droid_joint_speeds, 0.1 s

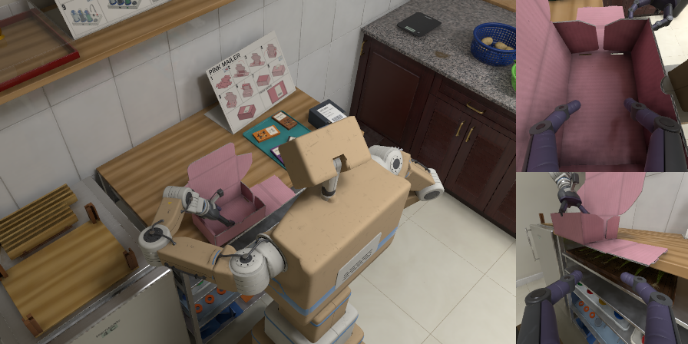R joints -28 47 -41 107 18 25 109, 263 -184 -13, 76 64 -12, 65 -76 0, 57, tips 0 -38 146, 0 36 147. L joints 78 27 -90 87 -54 10 145, 407 56 44, -5 -59 -81, -100 8 0, 65, tips 0 41 146, 0 -40 147. Torso joints 521. Base. Camera -455 704 1484, 48 -46 -75, -69 -73 0

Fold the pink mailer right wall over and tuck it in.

[0.00, -0.01, -0.01, -0.02, 0.00, 0.01, -0.01, 0.55, 0.000, 0.000, 0.000, 0.000, 0.000, 0.000, -0.02, 0.02, 0.00, 0.03, 0.01, -0.02, 0.00, 0.48, 0.000, 0.000, 0.000, 0.000, 0.000, 0.000, 0.000, 0.000, 0.000, 0.00]
